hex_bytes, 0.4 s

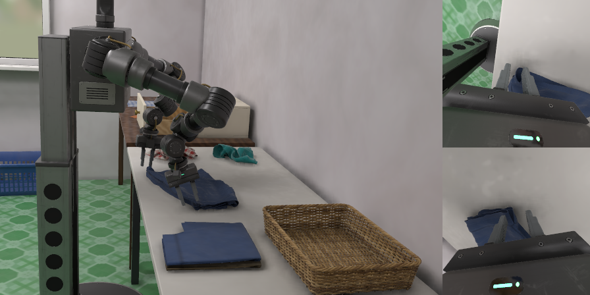R -74 628 1708, 32 95 7, -92 33 -21, 40. L -289 629 2131, -9 99 -11, 95 11 28, 25. Base. Camera 666, 1 24 97, 100 -6 0

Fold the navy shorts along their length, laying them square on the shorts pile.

8068CB7B46AA7FA7FCA2E8868007A1805800838BD3800800800
